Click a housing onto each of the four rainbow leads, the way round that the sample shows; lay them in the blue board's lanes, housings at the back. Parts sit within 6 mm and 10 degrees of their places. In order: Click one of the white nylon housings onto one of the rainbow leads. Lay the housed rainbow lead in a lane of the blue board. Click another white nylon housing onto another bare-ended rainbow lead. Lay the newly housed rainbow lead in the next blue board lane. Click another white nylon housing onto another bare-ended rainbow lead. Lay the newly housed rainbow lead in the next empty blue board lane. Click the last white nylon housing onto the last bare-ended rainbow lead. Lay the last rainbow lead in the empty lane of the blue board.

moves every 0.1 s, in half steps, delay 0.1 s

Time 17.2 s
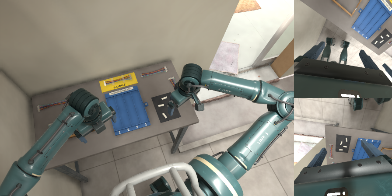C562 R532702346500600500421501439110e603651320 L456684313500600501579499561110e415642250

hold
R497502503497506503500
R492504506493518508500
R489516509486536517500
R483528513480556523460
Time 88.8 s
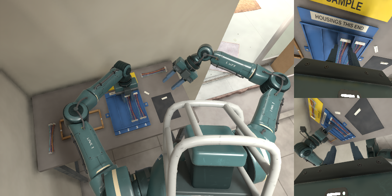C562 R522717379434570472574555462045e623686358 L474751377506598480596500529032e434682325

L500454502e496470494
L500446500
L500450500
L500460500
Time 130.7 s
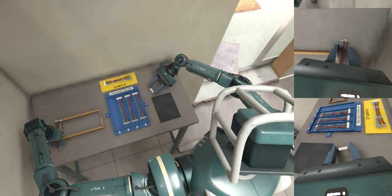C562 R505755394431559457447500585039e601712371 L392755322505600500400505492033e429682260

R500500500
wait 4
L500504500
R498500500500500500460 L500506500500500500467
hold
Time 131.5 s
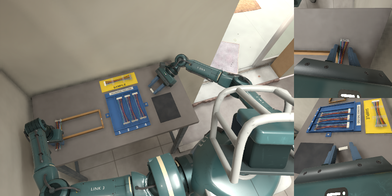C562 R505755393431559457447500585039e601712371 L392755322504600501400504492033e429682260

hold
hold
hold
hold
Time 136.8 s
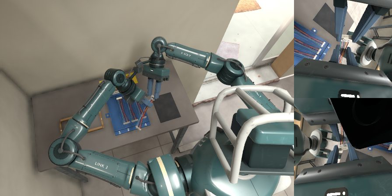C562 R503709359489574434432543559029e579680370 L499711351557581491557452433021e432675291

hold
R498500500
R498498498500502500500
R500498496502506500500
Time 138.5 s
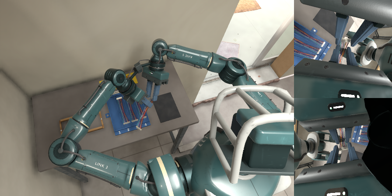C562 R502709358485578439436539566029e581679371 L499711352557582491557453433021e432675291

R489502483 L509492512
L509492512506498496500
hold
hold
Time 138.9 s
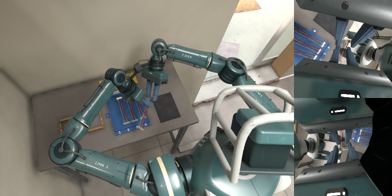C562 R502709357486578439436539566029e581678371 L500711352557581491557453432021e432675291

R495502490500498498500 L502496506502498498500
R498500496504496494500 L500498500500500500500
R498500498 L498500498
R500500500502500498500
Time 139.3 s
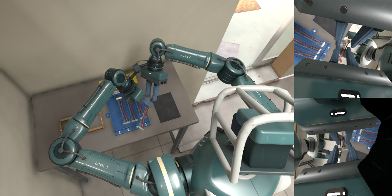C562 R502709357489580441436540565029e578677370 L499711351557582491556453432021e432675291

hold
L500500500498500500500
hold
hold
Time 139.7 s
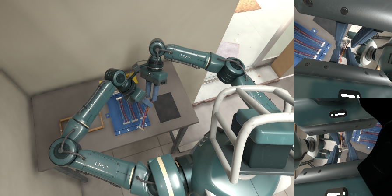C562 R502709357489580441436540566029e579677370 L500711351557581490556452433021e432675291

R500500500
L500500500502500500510
L500500500502500500507
hold
hold
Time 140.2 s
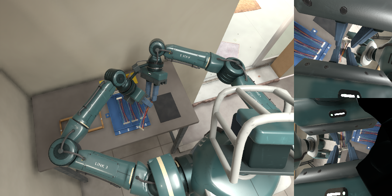C562 R502709357489580441436540566029e579677370 L500711351557581491556453432021e432675291

hold
hold
hold
L502502500508492500500
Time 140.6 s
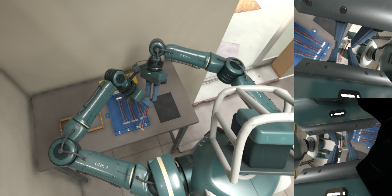C562 R502709357489580441436540566029e579677370 L500711351557581491556453432028e432675291

L504502500518484497500
L502502500520482497500
L502502500516486497500
L502502500508492500500
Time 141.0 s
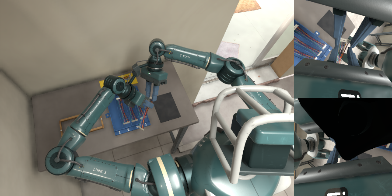C562 R502709357489580441436540566029e579677370 L500712351559581506562459433028e430676285

hold
hold
L500500500500500500472
hold
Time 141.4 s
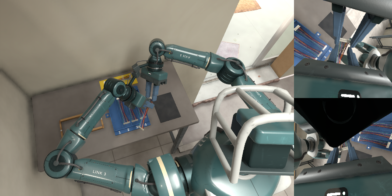C562 R502709357489580441436540566029e579677370 L500712351558581509564461434024e430677282

hold
hold
L500500500
hold
R500500502
hold
L500500498
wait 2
R500500502500500500517
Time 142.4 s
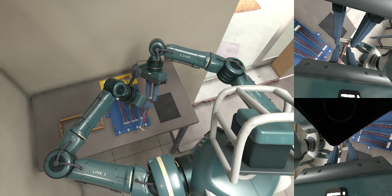C562 R502709357489580441436540566029e579677370 L500712351558581509564461434021e430677282

hold
hold
hold
R506492508 L494498500
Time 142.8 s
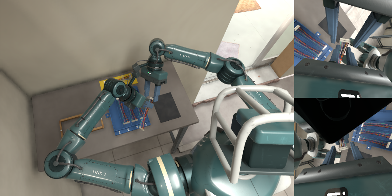C562 R502709357489580441436540566046e578677370 L500712351558581509564461434021e430677282

R515480523 L486496499
R542474542506502498500 L466498504492494504500
R577476558516500497500 L441504513479484511500
R607490565524500497500 L423514526467472520500e505484522
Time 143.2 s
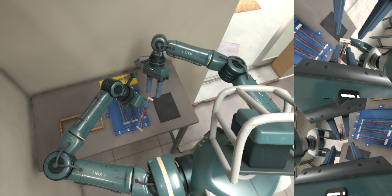C562 R508705363490582443437539567046e586674373 L495712352557582508567460437021e430676282

R623506560532500494500 L416524534457460528500e510480540
R627524550538500492500 L416532538454454534500e517480557
R628534543540500492500 L414540540454450538500e521480563
R628540537540500492500 L414546544458446542500
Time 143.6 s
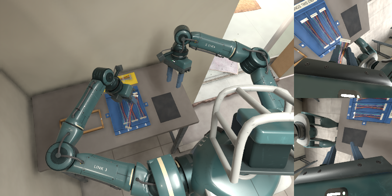C562 R530706374492592461438526574046e605671378 L480716357542591496585459467021e431673289

R626544534540500490500 L418550546462444546500
R622548530538500490500 L420560544468448546500
R615548526534500492500 L424570542474454543500
R589538517524500495500e587502476 L442568533484466533500
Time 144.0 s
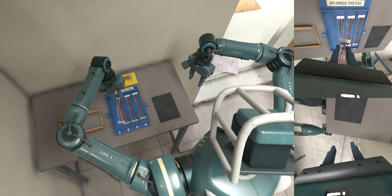C562 R560716382498600491439506579046e636672376 L460728368516597479598487517021e439672307

R553522509512500497500e547500484 L467556520493482518500
R522508505 L484536509
L494516504
L500504502500500500500
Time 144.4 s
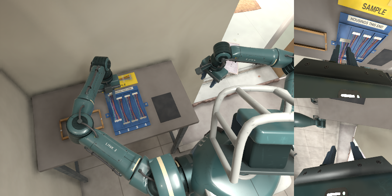C562 R570720384500600500439500579046e643673373 L454738371508597475596500529021e441675311

hold
hold
hold
L500512498
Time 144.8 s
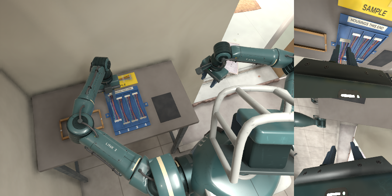C562 R570720384500600499439500579046e643673373 L454738371508597475596500529021e441675311

L498524498500502498500
L496540496500504496500
L494548496502504496500e498514498
L496546496
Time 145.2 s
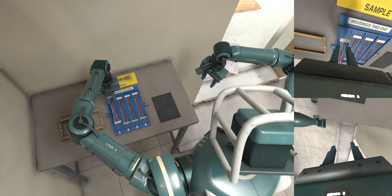C562 R570720384500600499439500579046e643672373 L453746371509596475596498527021e441678311

L498534500
L500522500500502500500
L500512500
L500506500
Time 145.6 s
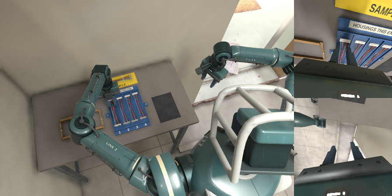C562 R570720384500600499439500579046e643672373 L453751371509597475596498526021e441680311

L500504500
hold
hold
L500502500500500500510
